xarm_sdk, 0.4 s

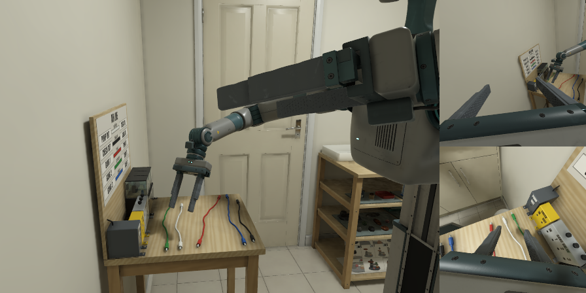R 622 -258 957, 30 48 -83, 85 -53 0, 64. L 512 298 1349, 69 -68 -23, -72 -68 -16, 128. Base. Camera 613 656 1380, -13 -96 -23, -99 13 0
right.set_servo_cartesian([622.3, -258.4, 956.5, -179.8, -34.3, 57.7])
right.set_gripper_position(423)
left.set_servo_cartesian([512.3, 298.5, 1349.0, -145.3, -73.5, -80.3])
left.set_gripper_position(850)
base.move(0.0, 0.0, 0.0)

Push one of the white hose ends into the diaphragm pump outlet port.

right.set_servo_cartesian([624.1, -244.4, 928.7, -179.8, -32.5, 82.4])
right.set_gripper_position(107)
left.set_servo_cartesian([512.5, 298.4, 1349.0, -145.1, -73.6, -80.5])
base.move(0.0, -0.2, 0.0)
